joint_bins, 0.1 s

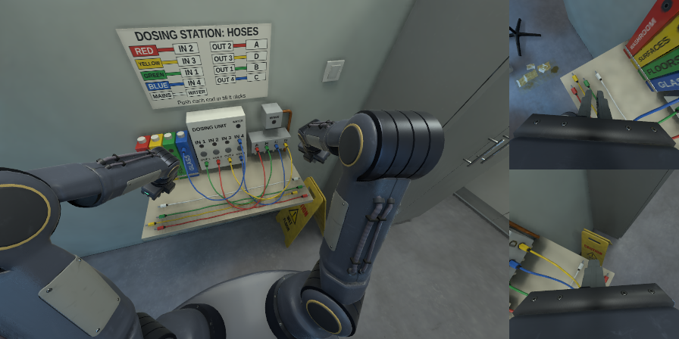R joints -31 25 -50 99 -32 40 65, 500 -402 200, 27 -42 -87, -85 -52 -1, 0. L joints -34 27 -24 104 -47 52 94, 496 232 186, 29 40 -87, 81 -59 0, 9. Torso joints 493. Base. Camera 50 -20 707, 66 -17 -73, -25 -97 0

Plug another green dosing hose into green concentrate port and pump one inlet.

134 141 126 127 132 123 139 1 131 135 125 128 129 125 138 45 128 128 128 128
